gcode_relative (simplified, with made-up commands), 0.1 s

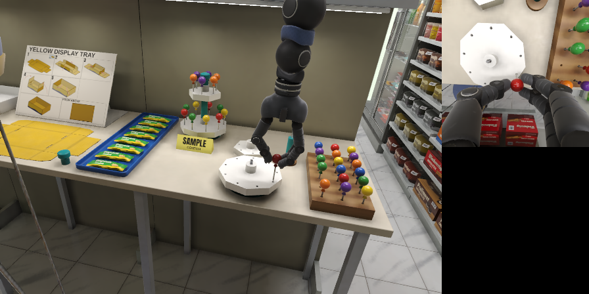R 244 -722 90, 1 0 -100, -41 -91 -1, 15, tips 0 -19 176, 15 19 178, -15 17 177. Base. Camera -384 -432 464, 87 -19 -46, -19 -98 5

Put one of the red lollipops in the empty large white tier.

G91 G1 X0.5 Y0.4 Z-2.2 A0.0 B0.0 C0.0 S0.9
